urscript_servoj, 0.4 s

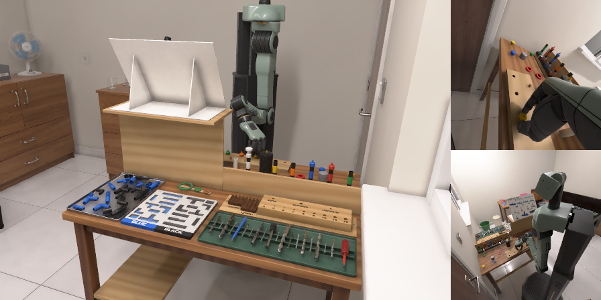R joints 38 -12 131 34 -99 -54, 390 -91 30, 0 0 -100, 88 47 0, 6, tips 19 38 148, 22 73 150, 8 53 80, -13 49 72. Torso joints 610. Base. Camera 1927 -451 642, -93 13 -35, 13 99 2
servoj([0.6611, -0.2163, 2.2816, 0.5859, -1.7341, -0.9488])
rq_move(241)
set_thumb([0.019, 0.038, 0.148])
set_index([0.022, 0.073, 0.150])
set_middle([0.008, 0.053, 0.080])
set_ring([-0.013, 0.049, 0.072])
set_torso([0.610])
set_base([0.000, 0.000, 0.0000])

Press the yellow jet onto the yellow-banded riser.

servoj([0.6614, -0.2042, 2.3059, 0.5897, -1.7647, -0.9283])
rq_move(255)
set_thumb([0.020, 0.048, 0.145])
set_index([0.023, 0.063, 0.147])
set_middle([0.008, 0.054, 0.076])
set_ring([-0.013, 0.050, 0.068])
set_base([0.000, 0.000, 0.0005])
